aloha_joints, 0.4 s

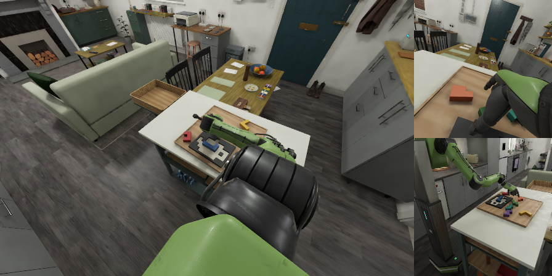R joints -5 48 94 -80 108, 427 -562 79, 30 -16 -94, -8 -99 14, 60, tips 15 -4 124, 15 98 125, 6 44 74, -10 40 66. Torso joints 822. Base. Head -53 52. Camera 95 -61 710, 37 -50 -78, -80 -60 0
[-0.085, 0.833, 1.640, -1.396, 1.887, 0.63, 0.015, -0.004, 0.124, 0.015, 0.098, 0.125, 0.006, 0.044, 0.074, -0.010, 0.040, 0.066, 0.822, 0.000, 0.000, 0.000, -0.930, 0.902]

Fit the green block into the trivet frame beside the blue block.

[0.305, 0.721, 1.253, -1.798, 1.880, 0.62, 0.016, -0.004, 0.124, 0.015, 0.098, 0.125, 0.006, 0.044, 0.074, -0.010, 0.040, 0.066, 0.822, 0.000, 0.000, 0.000, -0.929, 0.902]
